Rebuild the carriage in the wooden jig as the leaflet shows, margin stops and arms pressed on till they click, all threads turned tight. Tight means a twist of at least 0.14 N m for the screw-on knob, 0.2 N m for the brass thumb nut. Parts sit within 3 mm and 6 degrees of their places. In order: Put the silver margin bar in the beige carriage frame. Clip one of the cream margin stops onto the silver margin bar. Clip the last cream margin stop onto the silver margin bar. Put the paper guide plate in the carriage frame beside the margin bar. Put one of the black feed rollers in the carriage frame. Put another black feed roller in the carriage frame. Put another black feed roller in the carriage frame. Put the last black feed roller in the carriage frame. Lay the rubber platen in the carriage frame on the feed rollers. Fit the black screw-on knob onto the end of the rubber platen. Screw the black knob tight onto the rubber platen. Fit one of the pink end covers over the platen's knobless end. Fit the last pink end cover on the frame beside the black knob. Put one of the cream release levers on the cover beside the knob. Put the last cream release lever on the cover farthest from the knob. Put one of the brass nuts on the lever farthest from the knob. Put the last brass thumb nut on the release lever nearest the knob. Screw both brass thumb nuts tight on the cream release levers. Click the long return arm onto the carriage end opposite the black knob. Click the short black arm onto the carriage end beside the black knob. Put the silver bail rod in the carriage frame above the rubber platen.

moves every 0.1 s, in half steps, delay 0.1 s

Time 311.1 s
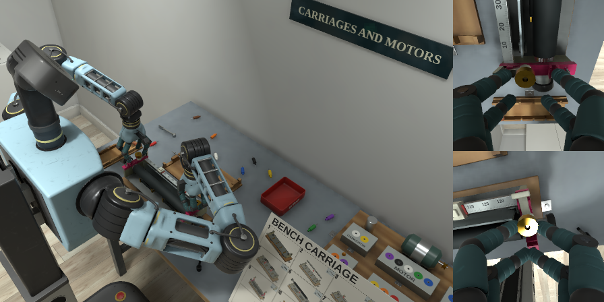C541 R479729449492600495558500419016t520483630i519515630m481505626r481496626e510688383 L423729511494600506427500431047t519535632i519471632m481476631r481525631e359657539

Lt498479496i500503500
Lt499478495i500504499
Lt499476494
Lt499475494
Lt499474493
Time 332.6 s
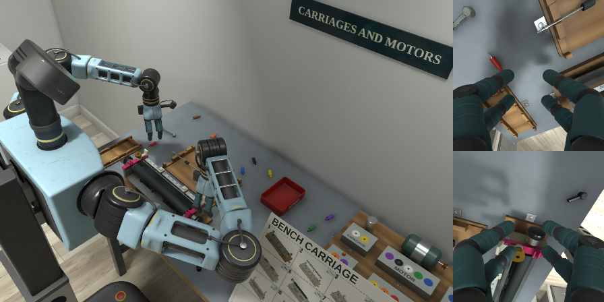C541 R493723443496600497452496412032t519476631i519524631m481525631r481475631e510679370 L437729540498600494523495403033t519525631i519475631m481474631r481525631e363661540

R536512481499594494500 L536550611505602494500
R536514481499594494500 L538554615505600494500
R535520479499596494500 L534560605505586497500
R534528481501596496500 L527566584505566497500
R525544485503584497500 L516558554505542497500
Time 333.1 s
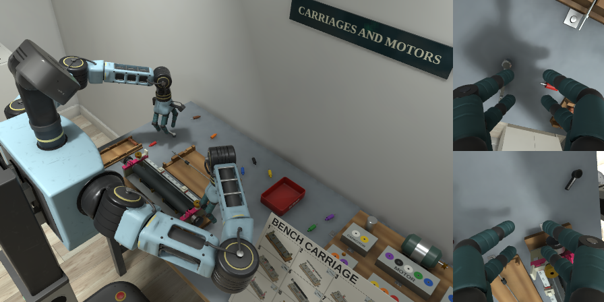C541 R502726439499600499405499470032t519476631i519524631m481524631r481476631e508678363 L446741565499600497449497414033t519525631i519475631m481475631r481525631e378669538

R514558489501562498500 L507536526
R505554494501538498500 L501514508504508498500
R499534494
hold
R498502499
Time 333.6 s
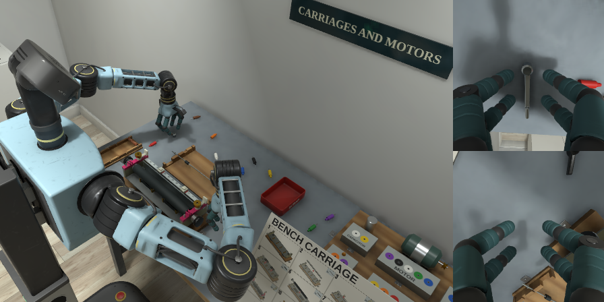C541 R505736437500600500400500507032t519476631i519524631m481524631r481476631e507679361 L447747570499600499438499422033t519525631i519475631m481475631r481525631e381672537

hold
R497498500500500500500
hold
R498498499
R501496496 L498502499t500495500i500505500m500505500r500496500
R506486479t500509498i500487497m500487497r500513497 L499516502
R513474464t500501500i500499500m500499500r500501500 L497532503501500498500t500495500i500505500m500505500r500496500
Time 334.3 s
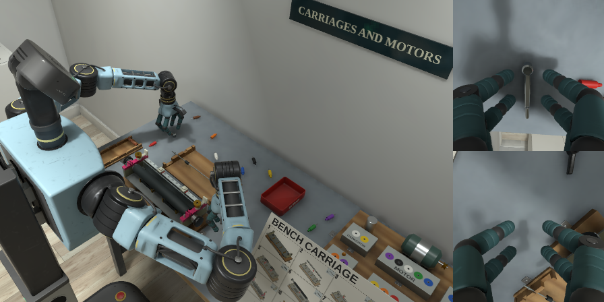C541 R505736437500600500400500507032t519476631i519524631m481524631r481476631e507679361 L447747570500600499438499422032t519524631i519476631m481476631r481524631e381672537

R518464453t500512496i500481494m500482494r500518494 L497534503t500495500i500505500m500505500r500496500
R516464451t500498501i500503501m500503501r500497501 L497528500t500495500i500505500m500505500r500496500
R511474465r500496502 Lt500495500i500505500m500505500r500496500
Rt500494502m500509503 L498506499t500495500i500505500m500505500r500496500
Lt500495500i500505500m500505500r500496500
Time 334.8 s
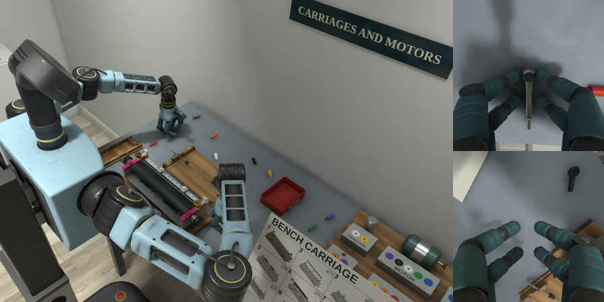C541 R508730429500600500400500507022t519480631i519518630m481518630r481482630e504672352 L447753571500600500438500422015t519515631i519484631m481484631r481517631e383675536

Lt499500500i500500499m500505500r500496501
Lt500501500m500505500r500496501
Rr500499500 L497502497i500500499m500505500r500496500
Lm500505500r500495500
Li500499501m500501500r500494500
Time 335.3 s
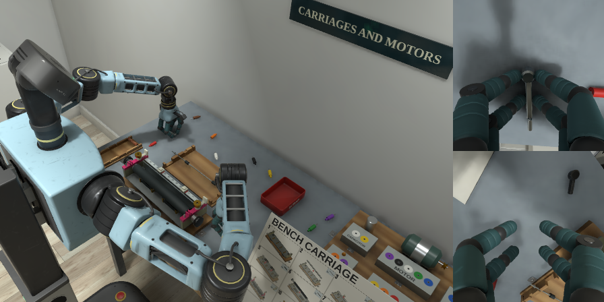C541 R508729429500600500400500507026t519479631i519521631m481521631r481479631e504672352 L447753571500600500438500422014t519515631i519484631m481490631r481512631e383675536

Lt500492497i500510497m500511495r500489495
L498498499t500481491i500527487m500527484r500473484
L497488500t500472483i500539473m500539469r500461470
L497470495500498500500t500472483i500540471m500541467r500460468
L490452477500486500500t500474484i500540471m500540467
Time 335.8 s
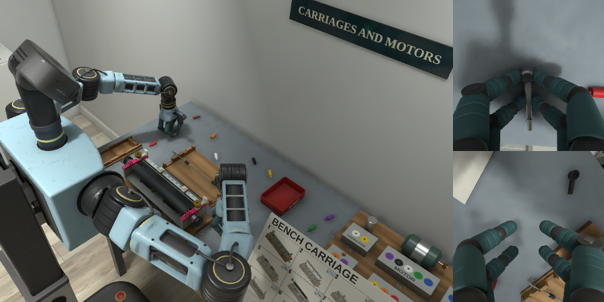C541 R509729429500600500400500507026t519479631i519521631m481522631r481478631e504672352 L447753571500600500438500422008t519511629i519486630m481492631r481509631e382674536

L485442455500470500500t500477487i500537475m500537471r500464473
L475436426500450500500t500482491i500530482m500531479r500471481
L467436407500434500500t500479489i500533479m500534475r500467477e433456516
Re502504504 L463436393500422500500t500477487i500537475m500537471r500464473e434456511
L463438387497414500500t501474485i500540471m500540467r500461469e441462506
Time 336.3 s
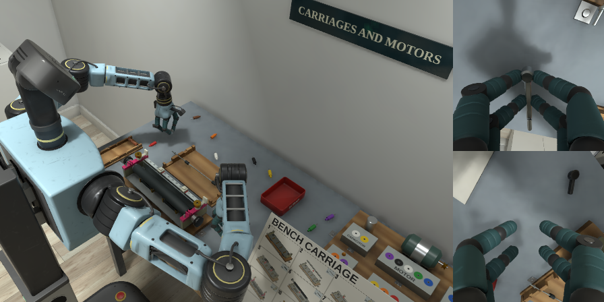C541 R508729429500600500400500507026t519479631i519521631m481522631r481478631e504672352 L443741559500600501463501407008t518511630i519486630m481492631r481509630e370666539

L464440386497410500500e449466502
L464440386497408500500
L464440386497408500500
L462440385496410502500
L462440385497414503500
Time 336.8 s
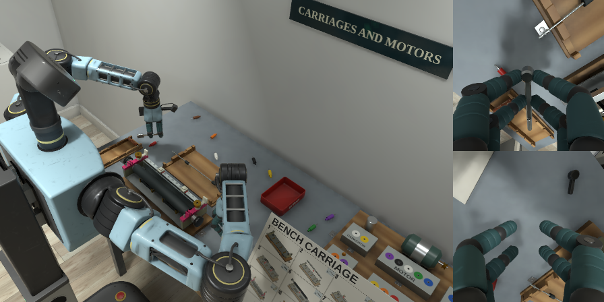C541 R508729429500600500400500507026t519479631i519521631m481522631r481478631e504673352 L436728535501600501526500404008t519511629i519486630m481492631r481509630e360660539

L464442389497422503500
L467448401499436502500
L471456418499452502500
L482472446499472502500
hold
